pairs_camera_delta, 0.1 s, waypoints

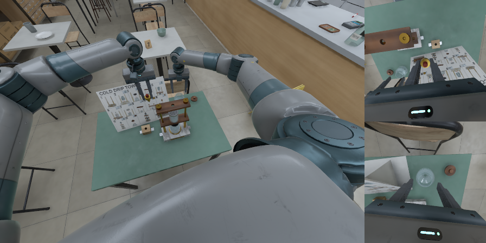R -22 -224 885, 0 52 86, 99 -9 5, 82. L -187 -134 652, 0 52 86, -96 23 -14, 31. Base. Camera 802, 0 -52 -86

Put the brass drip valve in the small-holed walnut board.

R: position x=+0 y=+0 z=+0 rotation rx=-0.1 ry=+0.4 rz=+0.7 | L: position x=+76 y=-11 z=-58 rotation rx=-0.1 ry=+0.0 rz=+0.1 grip=-14 | base forward=+0 left=+1 turn_left=+0.0
